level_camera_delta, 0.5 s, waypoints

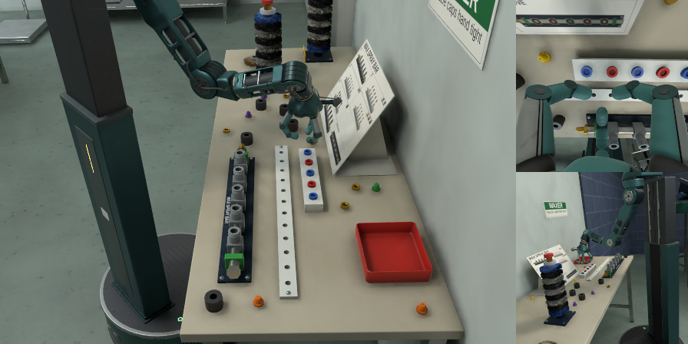R 111 790 1274, 0 100 1, -50 0 -87, 33, tips 0 -25 136, 21 12 137, -21 12 137. Base. Camera 895, -2 58 81, 100 3 0

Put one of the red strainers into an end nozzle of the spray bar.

R513528481499501499501t500500500i500501500m500501500 B500500500
